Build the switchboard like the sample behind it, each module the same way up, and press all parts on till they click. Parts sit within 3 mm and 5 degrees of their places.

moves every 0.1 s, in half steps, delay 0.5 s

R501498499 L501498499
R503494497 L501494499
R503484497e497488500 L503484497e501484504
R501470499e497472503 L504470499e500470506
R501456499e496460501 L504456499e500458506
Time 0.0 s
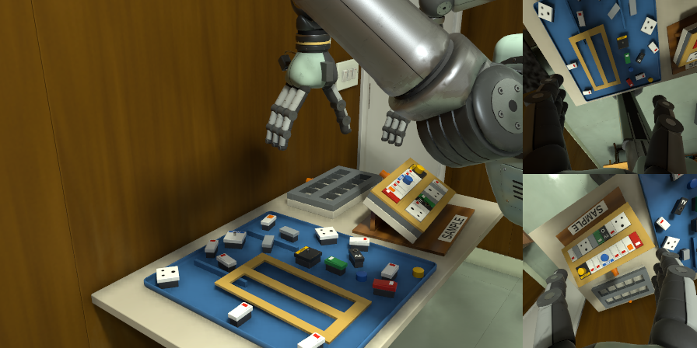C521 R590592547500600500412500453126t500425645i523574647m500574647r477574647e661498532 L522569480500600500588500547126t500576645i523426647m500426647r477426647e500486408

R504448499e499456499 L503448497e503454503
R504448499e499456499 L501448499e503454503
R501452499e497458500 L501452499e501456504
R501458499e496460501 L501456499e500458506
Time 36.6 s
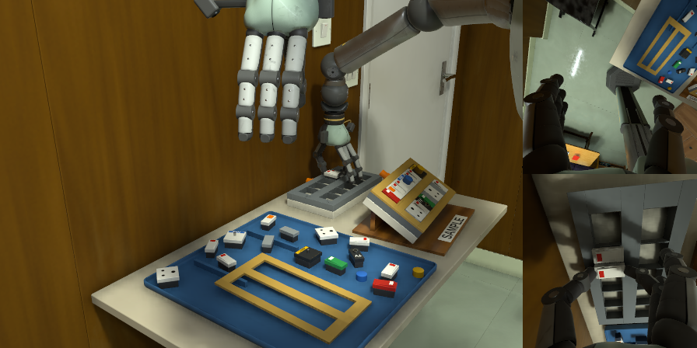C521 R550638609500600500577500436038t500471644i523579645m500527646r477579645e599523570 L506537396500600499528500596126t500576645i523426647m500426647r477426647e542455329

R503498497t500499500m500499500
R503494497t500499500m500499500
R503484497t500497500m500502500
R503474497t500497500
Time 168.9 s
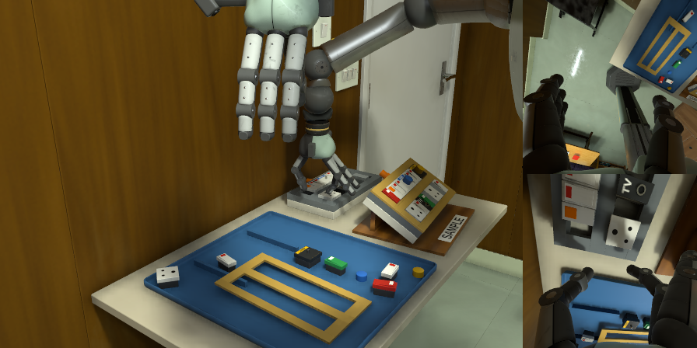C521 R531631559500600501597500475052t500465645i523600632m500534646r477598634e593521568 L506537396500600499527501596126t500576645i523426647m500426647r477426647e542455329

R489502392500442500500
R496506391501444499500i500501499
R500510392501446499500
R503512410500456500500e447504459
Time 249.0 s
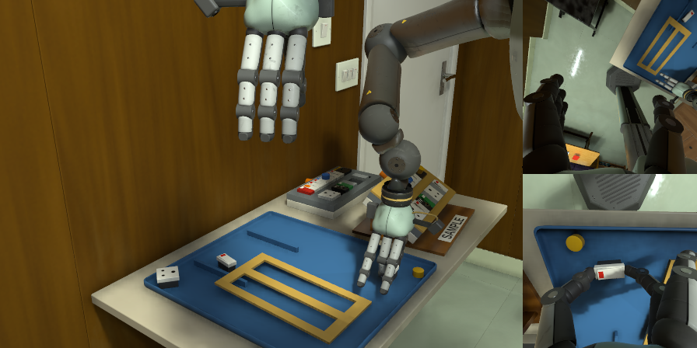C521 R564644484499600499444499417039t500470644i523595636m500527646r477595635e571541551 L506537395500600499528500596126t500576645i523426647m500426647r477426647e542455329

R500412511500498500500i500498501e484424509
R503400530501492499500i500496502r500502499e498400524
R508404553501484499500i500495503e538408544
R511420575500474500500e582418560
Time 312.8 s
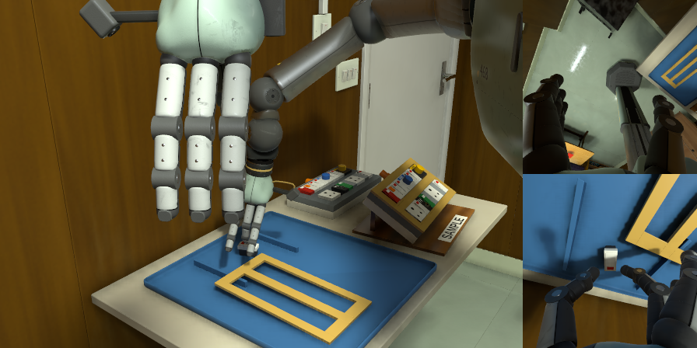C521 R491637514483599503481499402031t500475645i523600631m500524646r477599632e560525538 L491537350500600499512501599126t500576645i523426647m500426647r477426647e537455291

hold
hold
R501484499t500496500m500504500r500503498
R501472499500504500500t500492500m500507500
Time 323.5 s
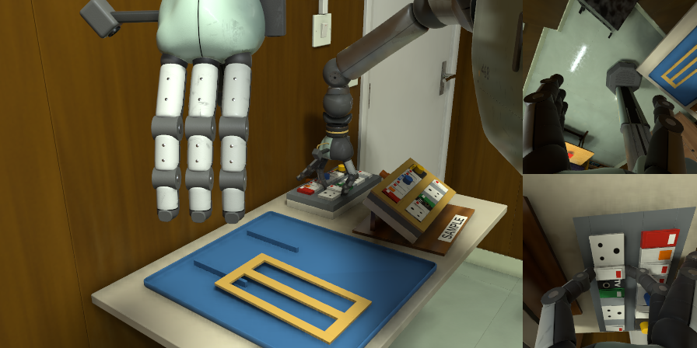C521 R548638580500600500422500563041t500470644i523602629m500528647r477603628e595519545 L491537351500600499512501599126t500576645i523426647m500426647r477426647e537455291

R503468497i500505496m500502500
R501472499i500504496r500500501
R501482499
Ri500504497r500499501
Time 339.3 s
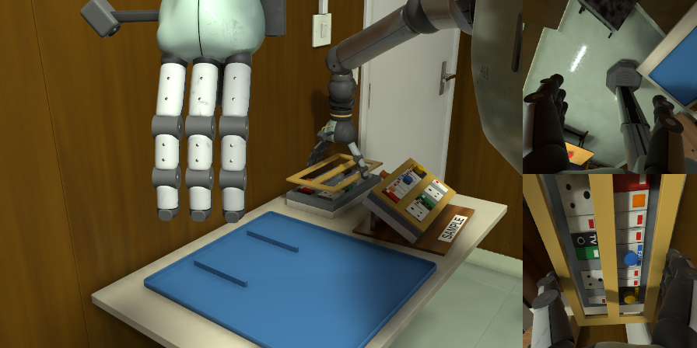C521 R553634599499600501422499563126t500417640i523583641m500583642r477583641e590522545 L491537351500600499512501599126t500576645i523426647m500426647r477426647e537455291

hold
R500496497
hold
hold
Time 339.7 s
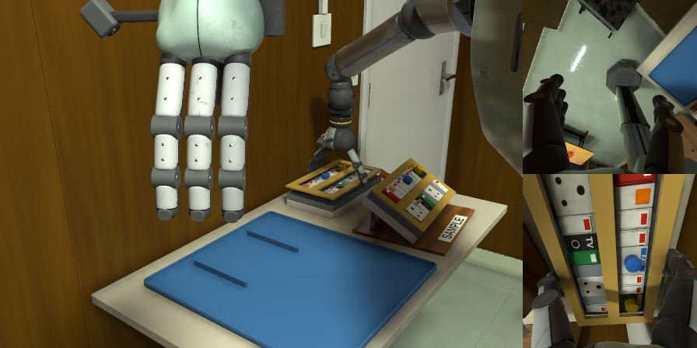C521 R553637599499600500423499564126t500417640i523583641m500583642r477583641e589524545 L491537351500600499512501599126t500576645i523426647m500426647r477426647e537455291

hold
R502500496500498500500
R500504497
R500506497
R500506497
R501504499
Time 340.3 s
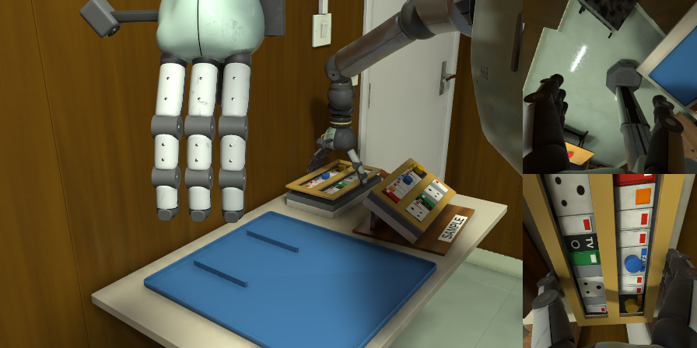C521 R553637599499600500423499564126t500417640i523583641m500583642r477583641e588524545 L491537351500600499512501599126t500576645i523426647m500426647r477426647e537455291

R503504497
R503506497
hold
hold
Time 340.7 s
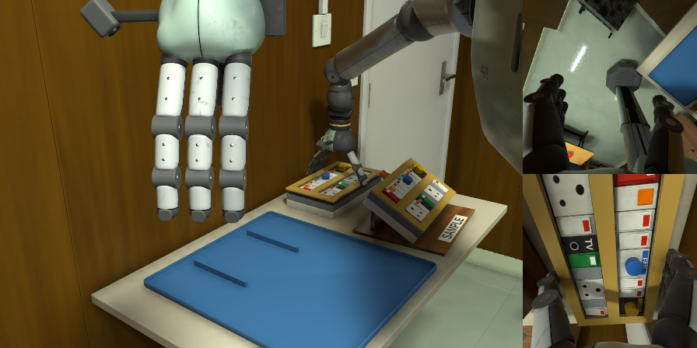C521 R552639598499600500422499563126t500417640i523583641m500583642r477583641e587526544 L491537351500600499512501599126t500576645i523426647m500426647r477426647e537455291

R503502497
hold
R504502496
hold
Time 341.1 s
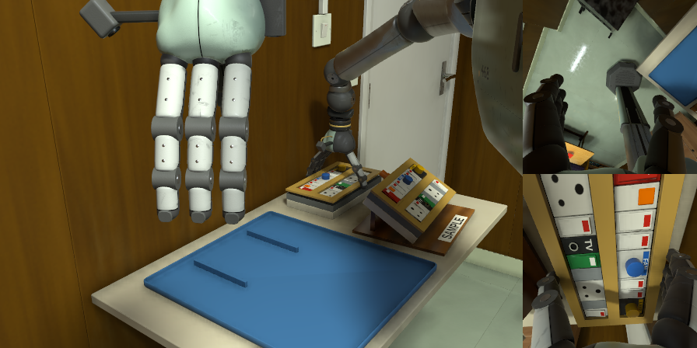C521 R553639598499600500422499563126t500417640i523583641m500583641r477583641e587526544 L491537350500600499512500599126t500576645i523426647m500426647r477426647e537455291

R504500499
R503496500
hold
R499496499
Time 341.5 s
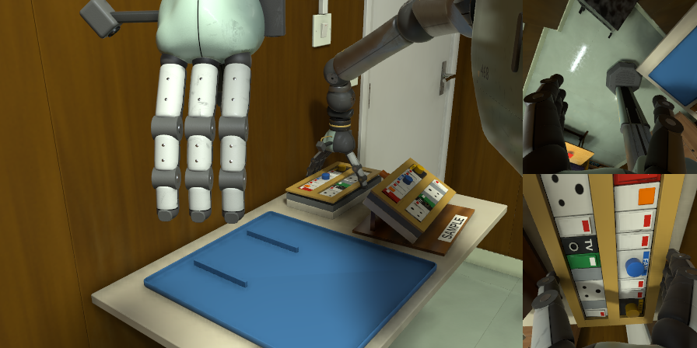C521 R553639598500600500422500563126t500417640i523583641m500583642r477583641e587526544 L491537351500600499512501599126t500576645i523426647m500426647r477426647e537455291

R496496498
hold
hold
R499496496
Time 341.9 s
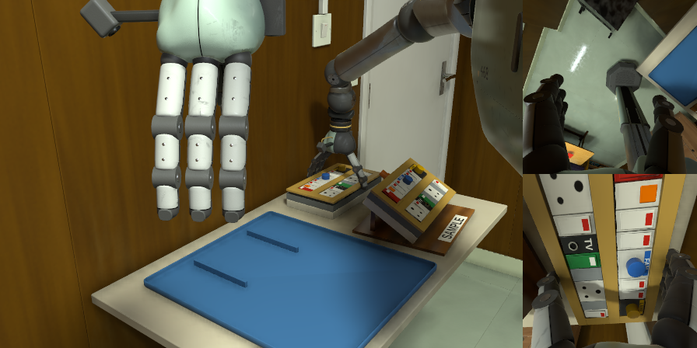C521 R553640599499600500422499563126t500417640i523583641m500583642r477583641e587526544 L491537351500600499512501599126t500576645i523426647m500426647r477426647e537455291

R502496496
hold
R504496496
hold
R503498497
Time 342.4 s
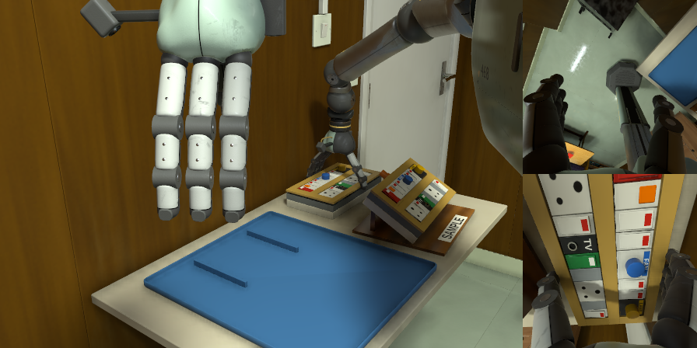C521 R553640599500600500422499563126t500417640i523582641m500583642r477583642e587526544 L491537351500600499512501599126t500576645i523426647m500426647r477426647e537455291

R501500499
hold
hold
hold
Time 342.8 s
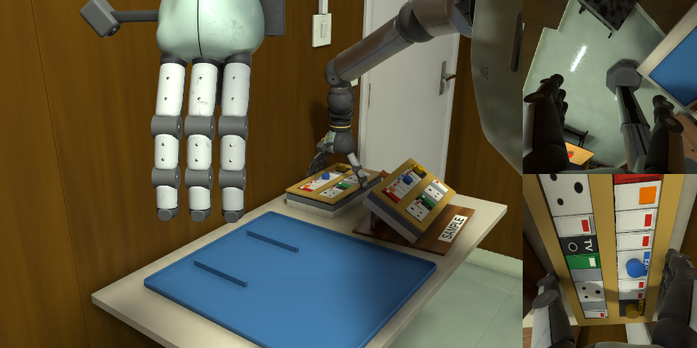C521 R553640598499600500422499563126t500417640i523583641m500583642r477583642e587526544 L491537351500600499512501599126t500576645i523426647m500426647r477426647e537455291

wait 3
R500502497t500528510i500487506m500484507r500484507
R500508497t500530510i500485506m500482507r500483507
R502514496
R502520496
R500526497
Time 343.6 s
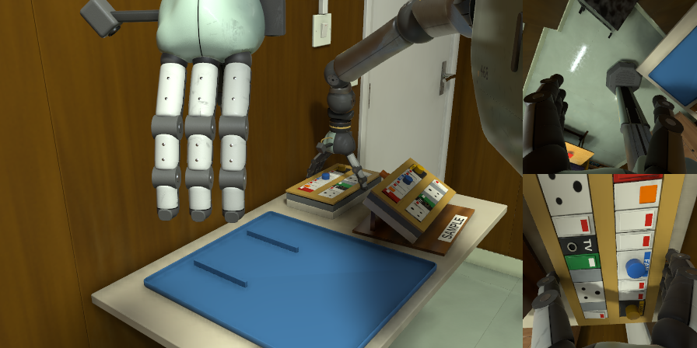C521 R553640599499600500422499563126t500417640i523583641m500583642r477583642e587526544 L491537351500600499512501599126t500576645i523426647m500426647r477426647e537455291

R500532497t500532510i500484506m500483506r500484506
R500532497
hold
R500520497
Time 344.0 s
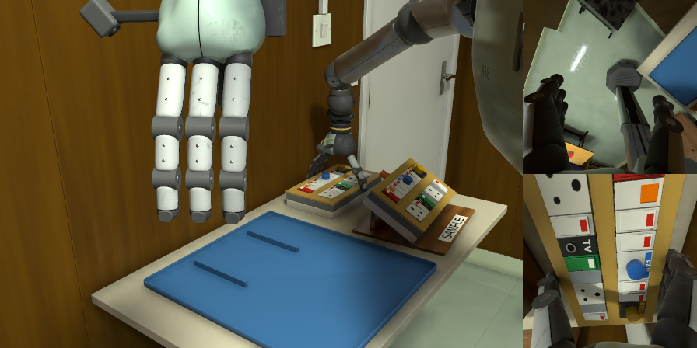C521 R553641599499600501422499563126t500417640i523582642m500582642r477583642e586528544 L491537350500600500512500599126t500576645i523426647m500426647r477426647e537455291

R500508497
R500500497
R500494497
hold
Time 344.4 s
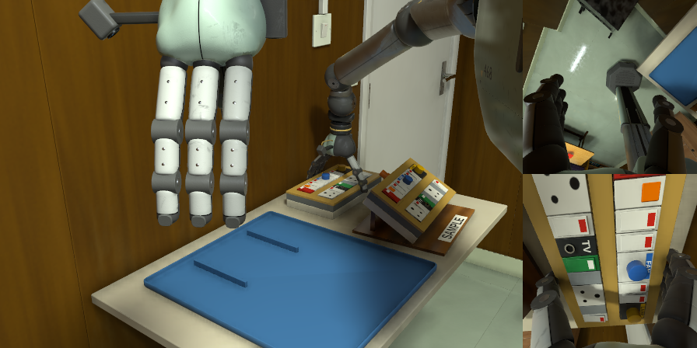C521 R553642599499600502423498563126t500416640i523582641m500582641r477583641e585529544 L491537349500600500512500599126t500576645i523426647m500426647r477426647e536455291

hold
hold
R502496496
hold
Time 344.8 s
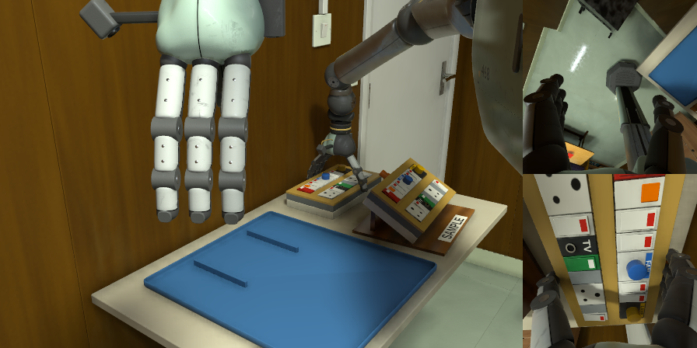C521 R553641599499600501422499563126t500417640i523582641m500582641r477582642e587527544 L491537351500600499512501599126t500576645i523426647m500426647r477426647e537455291

hold
Rt500524509i500489505m500488505r500488505
R502494496t500508504i500496502m500496502r500496502
Rt500499500i500501500m500501500r500501500
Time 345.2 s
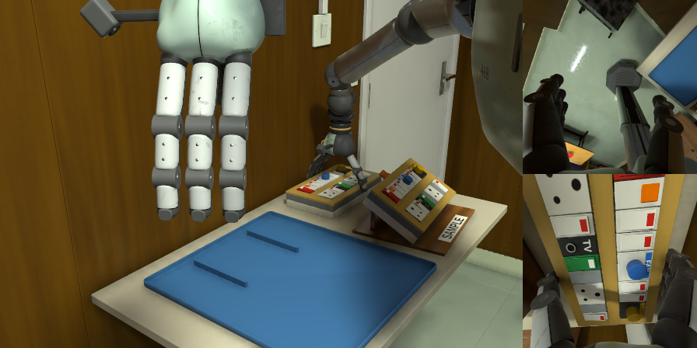C521 R553641599499600501422499563126t500417640i523582642m500582641r477582642e587527544 L491537351500600499512501599126t500576645i523426647m500426647r477426647e537455291

R501492499t500499499i500500499m500501499r500501499
Ri500501499
Rt500500499i500501499m500501499r500501499
R502496496t500497498i500503498m500503498r500503498
R502494496t500493496i500505497m500505497r500505497
R503482497t500495497r500503498
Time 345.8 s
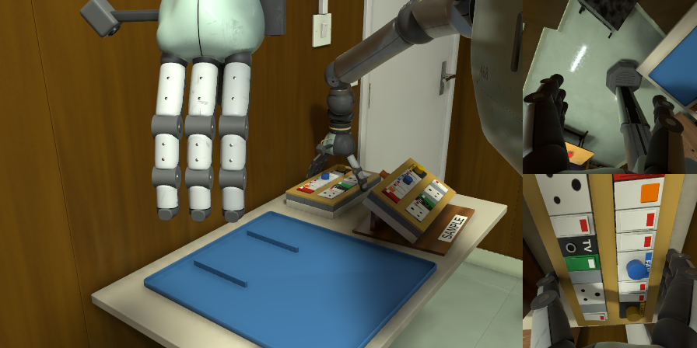C521 R552641599499600501422499563126t500415640i523584641m500584641r477584641e587527544 L491537351500600499512501599126t500576645i523426647m500426647r477426647e537455291

R503470497i500502499m500502499
R501462499t500500499
R502462496
R502454496
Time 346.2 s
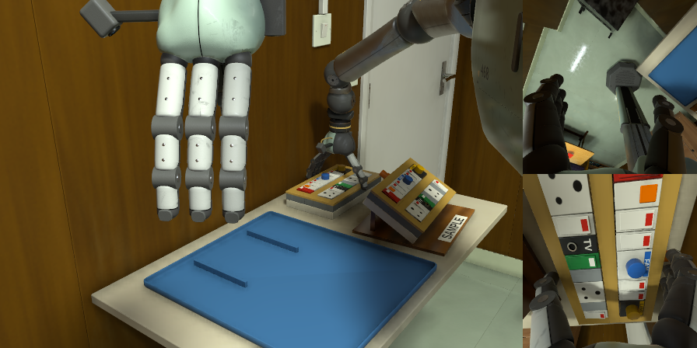C521 R552640598499600500422499563126t500414638i523585640m500585640r477585640e587526544 L491537350500600499512501599126t500576645i523426647m500426647r477426647e537455291

R499446490
R491440479
R480442464t500500501
R469446447
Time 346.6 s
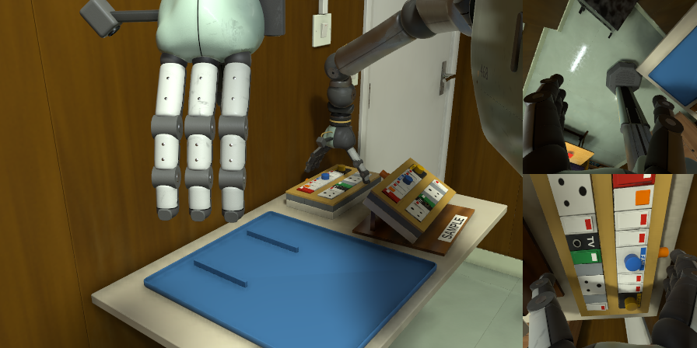C521 R552634599499600501422499563126t500410636i523588638m500588638r477587638e590522545 L491537351500600499512501599126t500576645i523426647m500426647r477426647e537455291

R458450432
R453460424
R450470418
R451480419
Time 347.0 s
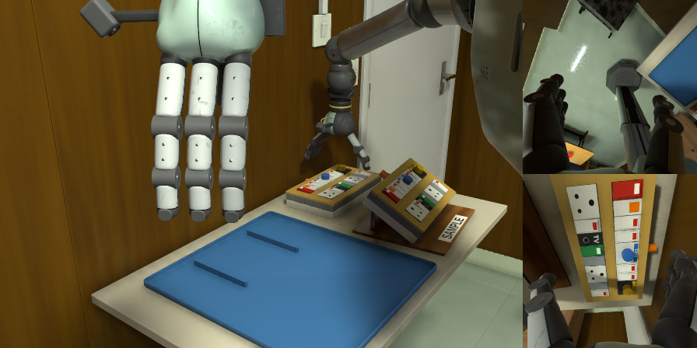C521 R551623595499600501422499563126t500410636i523588638m500588638r477587638e596516545 L491537351500600499512501599126t500576645i523426647m500426647r477426647e537455291

R453484424
R462486437
R472490452
R481494468
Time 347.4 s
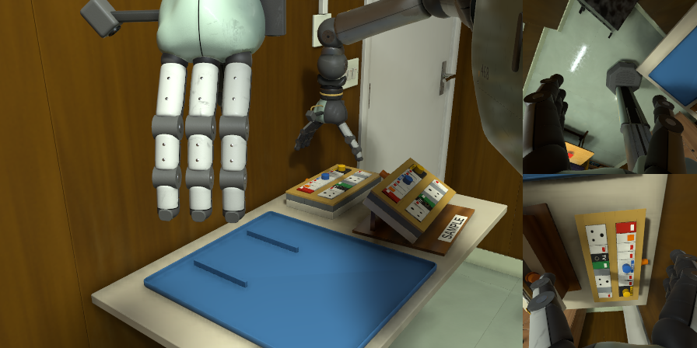C521 R541613581499600501422499563126t500410636i523588638m500588638r477587638e600513545 L491537350500600499512501599126t500576645i523426647m500426647r477426647e537455291

R491498479
hold
hold
hold
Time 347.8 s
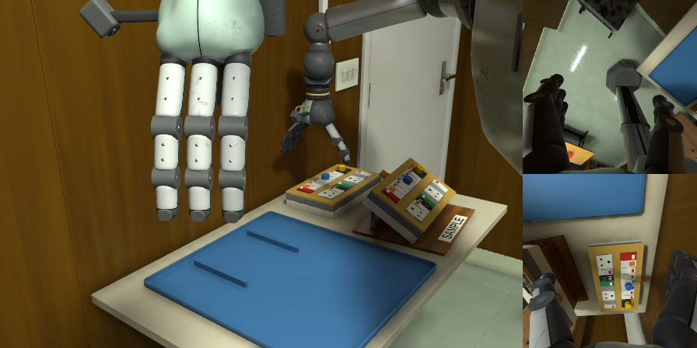C521 R532610566499600501423499563126t500410637i523588638m500588638r477587638e598514545 L491537351500600499512501599126t500576645i523426647m500426647r477426647e537455291

hold
hold
hold
hold
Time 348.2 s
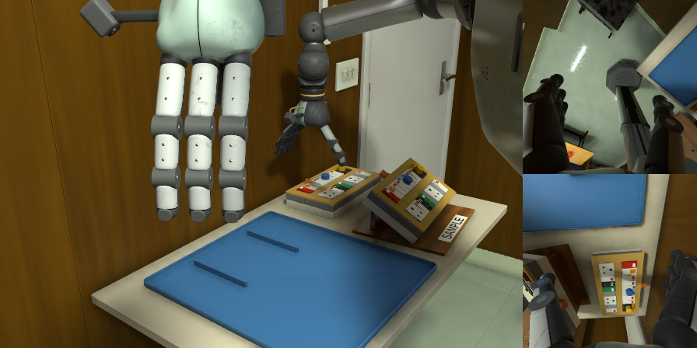C521 R530610562499600500422499563126t500410637i523588638m500588638r477587638e597514545 L491537351500600499512501599126t500576645i523426647m500426647r477426647e537455291

hold
hold
hold
hold
